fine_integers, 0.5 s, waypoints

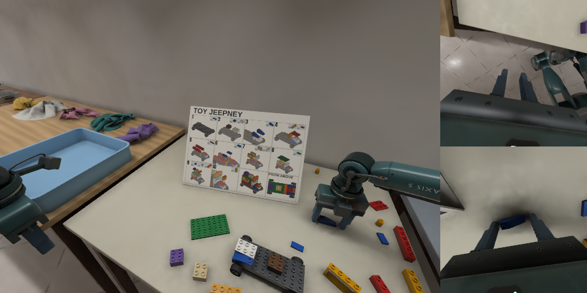R 424 -361 14, 0 0 -100, -40 -92 0, 66. L 340 326 149, 0 0 -100, -53 -85 0, 26. Base. Camera 119 -7 490, 84 -7 -53, -8 -100 0
42371,-36139,1433,30706,-6463,54,6566,34040,32577,14877,30157,-8695,41,2586,0,0,0

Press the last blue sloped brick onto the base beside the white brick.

42370,-36139,1433,30703,-6462,64,1601,34039,32578,14876,30157,-8696,40,2586,7,2,2
